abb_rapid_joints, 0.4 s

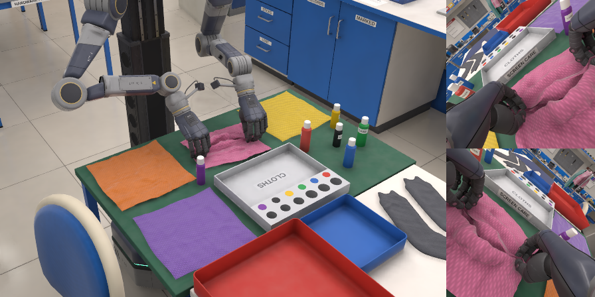R joints 57 44 -131 112 -6 -69 83, 356 -72 14, 2 5 -100, 100 10 2, 0, tips 16 47 120, 21 60 125, 4 63 124, -13 59 122, -28 61 109. L joints -7 -17 -8 111 -3 -56 5, 378 104 14, 2 -6 -100, -98 18 -3, 0, tips 16 -48 120, 21 -61 125, 4 -61 124, -12 -59 122, -28 -61 109. Torso joints 635. Base. Camera 1476 -794 958, -66 48 -57, 58 81 0
T_ROB_R: MoveAbsJ [57.4,44.4,-131.2,111.6,-5.8,-69.0,83.4], vmax, fine, tool0;
T_ROB_R: g_MoveTo 0.0;
T_ROB_R: Set_thumb [16.2,47.3,120.2];
T_ROB_R: Set_index [21.0,60.4,125.0];
T_ROB_R: Set_middle [3.7,63.1,124.1];
T_ROB_R: Set_ring [-12.6,58.9,121.7];
T_ROB_R: Set_little [-28.0,60.9,109.4];
T_ROB_L: MoveAbsJ [-6.6,-16.6,-8.5,110.8,-2.5,-55.7,4.9], vmax, fine, tool0;
T_ROB_L: g_MoveTo 0.0;
T_ROB_L: Set_thumb [16.1,-47.6,119.8];
T_ROB_L: Set_index [21.1,-61.2,124.8];
T_ROB_L: Set_middle [3.8,-61.4,123.8];
T_ROB_L: Set_ring [-12.3,-59.3,121.6];
T_ROB_L: Set_little [-27.9,-61.3,109.3];
Set_torso [635.5];
Set_base [0.0,0.0,0.0];

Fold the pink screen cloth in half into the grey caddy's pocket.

T_ROB_R: MoveAbsJ [57.2,44.5,-131.0,111.9,-5.4,-69.5,83.0], vmax, fine, tool0;
T_ROB_R: Set_thumb [16.4,47.7,120.7];
T_ROB_R: Set_index [20.4,53.6,122.6];
T_ROB_R: Set_middle [3.7,62.2,123.8];
T_ROB_R: Set_ring [-12.6,57.7,121.7];
T_ROB_R: Set_little [-28.0,59.6,109.4];
T_ROB_L: MoveAbsJ [-6.7,-16.6,-8.5,111.2,-2.7,-56.5,5.0], vmax, fine, tool0;
T_ROB_L: Set_thumb [15.9,-48.9,119.3];
T_ROB_L: Set_index [20.7,-54.4,122.6];
T_ROB_L: Set_middle [3.8,-60.5,123.4];
T_ROB_L: Set_ring [-12.3,-57.9,121.6];
T_ROB_L: Set_little [-27.9,-59.5,109.3];
Set_base [-0.1,0.0,0.0];
